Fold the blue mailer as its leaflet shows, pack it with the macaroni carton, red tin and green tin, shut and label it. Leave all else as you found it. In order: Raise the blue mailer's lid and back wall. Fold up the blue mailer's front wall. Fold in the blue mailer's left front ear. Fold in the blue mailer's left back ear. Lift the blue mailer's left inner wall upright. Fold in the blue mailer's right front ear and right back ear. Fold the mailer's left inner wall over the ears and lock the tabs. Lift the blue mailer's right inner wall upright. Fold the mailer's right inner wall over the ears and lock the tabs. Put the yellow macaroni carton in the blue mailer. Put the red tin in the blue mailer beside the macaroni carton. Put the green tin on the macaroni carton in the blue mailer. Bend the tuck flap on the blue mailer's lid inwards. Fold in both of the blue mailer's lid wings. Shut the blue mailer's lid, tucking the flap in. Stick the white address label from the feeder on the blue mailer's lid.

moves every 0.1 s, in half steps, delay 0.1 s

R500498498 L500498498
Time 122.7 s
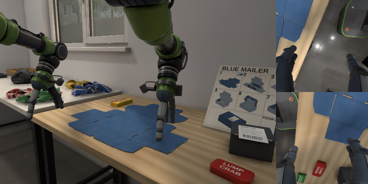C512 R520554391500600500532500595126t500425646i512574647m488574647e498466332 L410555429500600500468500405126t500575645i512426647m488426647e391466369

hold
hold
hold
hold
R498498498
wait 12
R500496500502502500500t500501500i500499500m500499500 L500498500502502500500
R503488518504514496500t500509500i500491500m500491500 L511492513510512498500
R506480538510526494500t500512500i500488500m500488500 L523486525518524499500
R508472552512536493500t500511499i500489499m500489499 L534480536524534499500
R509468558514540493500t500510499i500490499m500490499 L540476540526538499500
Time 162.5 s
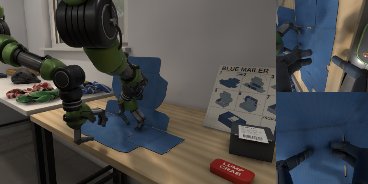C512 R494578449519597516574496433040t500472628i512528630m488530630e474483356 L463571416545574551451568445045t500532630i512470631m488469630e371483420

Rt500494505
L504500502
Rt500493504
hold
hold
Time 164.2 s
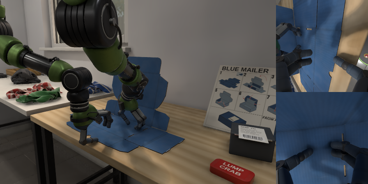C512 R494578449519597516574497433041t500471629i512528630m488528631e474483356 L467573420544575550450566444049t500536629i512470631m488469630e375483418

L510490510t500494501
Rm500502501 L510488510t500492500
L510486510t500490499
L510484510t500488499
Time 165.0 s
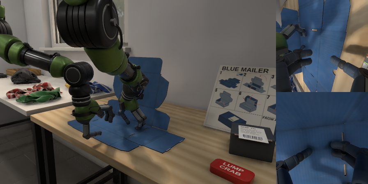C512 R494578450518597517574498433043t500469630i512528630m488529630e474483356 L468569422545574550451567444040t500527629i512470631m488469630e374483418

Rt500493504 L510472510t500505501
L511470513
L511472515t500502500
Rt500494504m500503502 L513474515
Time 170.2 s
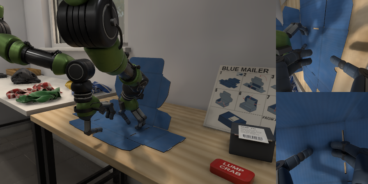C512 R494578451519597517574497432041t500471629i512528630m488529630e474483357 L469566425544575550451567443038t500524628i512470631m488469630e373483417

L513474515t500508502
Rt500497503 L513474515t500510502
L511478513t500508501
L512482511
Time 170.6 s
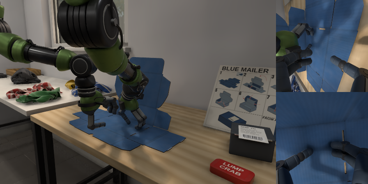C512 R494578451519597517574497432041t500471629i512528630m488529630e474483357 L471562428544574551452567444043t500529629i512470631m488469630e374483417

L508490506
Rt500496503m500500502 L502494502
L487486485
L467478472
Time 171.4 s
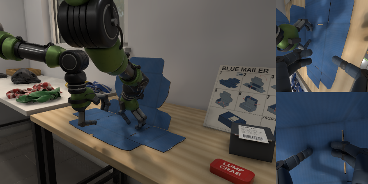C512 R494578450519597517574497432041t500470629i512528630m488529630e474483357 L461560426544574551452567444046t500532629i512470631m488469630e366482418

Rm500501502 L426552541
hold
hold
hold
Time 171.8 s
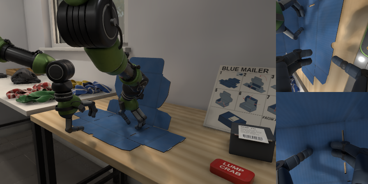C512 R494578451519597516574497432041t500470629i512528630m488529630e474483357 L450568432544574551452567444046t500532629i512470631m488469630e356479417

hold
L529506477
Rt500496504 L558510453
L585512434500502500500
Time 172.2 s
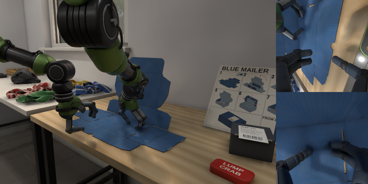C512 R494578450519597516574497432041t500470629i512528630m488529630e474483357 L450568431544574551452567444046t500532629i512470631m488469630e356479417

Rt500495504m500501502 L587512430
L564508449
hold
hold
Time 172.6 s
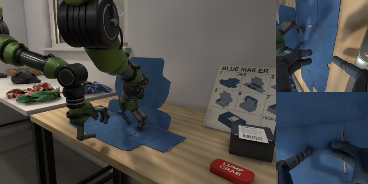C512 R494578450519597517574497432041t500470630i512528630m488529631e474483357 L464570420544574551451567445046t500532629i512470631m488469630e370483419

hold
hold
hold
hold
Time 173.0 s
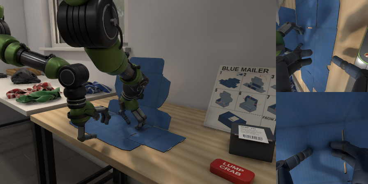C512 R494578450519597517574497433041t500470630i512528630m488529631e474483357 L465570420544574550451567444046t500532629i512470631m488469630e372483419

L500502500
hold
Rt500495503
hold
Rt500494503
hold
Rm500502502
L502508500
L504522504
L508526510
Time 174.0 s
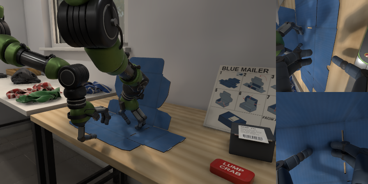C512 R495578450519597517574497432042t500470629i512528630m488529631e474483357 L465571420544574550451567444046t500532629i512470631m488469630e372483419

L511520515
L515510517
L515504519
Rm500503501 L517502519t500501501
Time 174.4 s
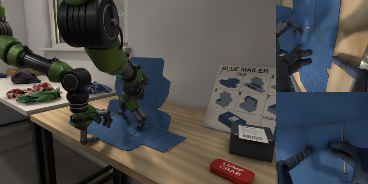C512 R495578450519597517574497432042t500470629i512528630m488529631e474483357 L466574422544574550451567444045t500531629i512470631m488469630e374483418

L519500523
L519502523
Rm500503502 L519502521t500498502
L515500519
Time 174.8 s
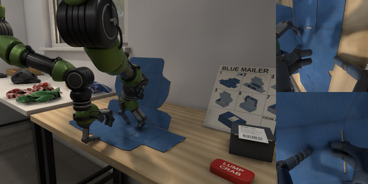C512 R494578450519597517574497432042t500469629i512528630m488529630e474483357 L468574423544575549450566443049t500536628i512470631m488469630e375484417

Rt500496503 L513496515t500495502
L513494515t500493502
L513492513t500491501
L511490513t500489500
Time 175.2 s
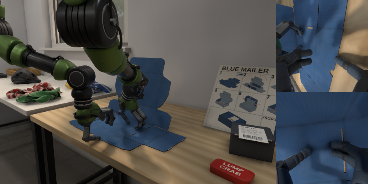C512 R494578450519597517574497432043t500469629i512528630m488529631e474483357 L468573424543576549450565443052t500539630i512470631m488469630e375484417

L511488513t500487499
L513484515t500484498
Rt500497503 L513480513t500483497
L515476515t500484496
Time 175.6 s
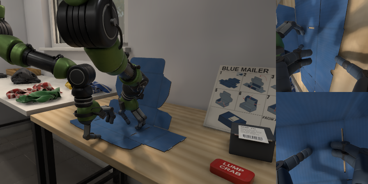C512 R494578450519597517574497432043t500469629i512528630m488530631e474483357 L469571425543575549450566443052t500538632i512470631m488469630e375484417

L515474515t500485496
L517472517t500487496
L519472519
L523472523
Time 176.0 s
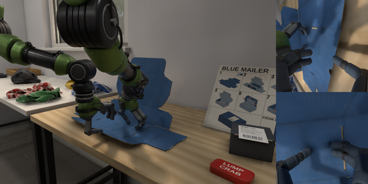C512 R494578450519597517574497432043t500469630i512528630m488530631e474483357 L469567425543575549450566443045t500532630i512470631m488469630e374483417

Rt500497503m500501501 L525474525
L525478525
Rt500497503 L517484519t500504501
Rm500501502 L510488508t500509502
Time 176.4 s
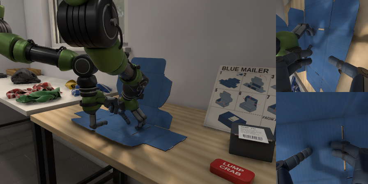C512 R494578451519597517574497432042t500470629i512528630m488530631e474483357 L473563429544575550451567444035t500522627i512470631m488469630e375483416

L504492504t500509502
Rt500498503m500500502 L492488492
L477476475
L449480472
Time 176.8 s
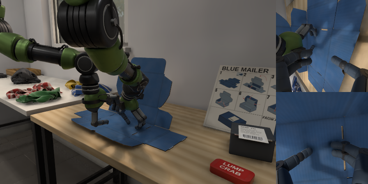C512 R494578451519597517574497433042t500470630i512528630m488530631e474483357 L474561430544574550451567444044t500531629i512470631m488469630e375484416

L415506486t500501500
L391538515
L386562541
L410560546
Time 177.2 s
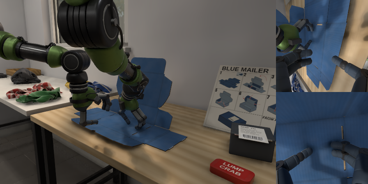C512 R494578451519597517574497433042t500469630i512528630m488530631e474483357 L462561427544574550451567444045t500532629i512470631m488469630e365482418

L447540532
hold
Rm500499501 L496504504
hold
